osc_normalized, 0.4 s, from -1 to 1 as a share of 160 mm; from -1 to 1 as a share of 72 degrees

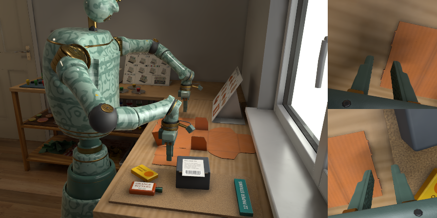R 444 -209 58, 1 0 -100, 0 -100 0, 28. L 446 395 56, 0 -1 -100, 1 -100 1, 28. Base. Camera 591 -1223 610, -16 93 -32, 99 17 1

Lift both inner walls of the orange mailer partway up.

[0.002, 0.001, -0.003, 0.000, 0.000, 0.000, 1.00, 0.001, -0.001, 0.002, 0.000, 0.000, 0.000, 1.00, 0.000, 0.000, 0.000]
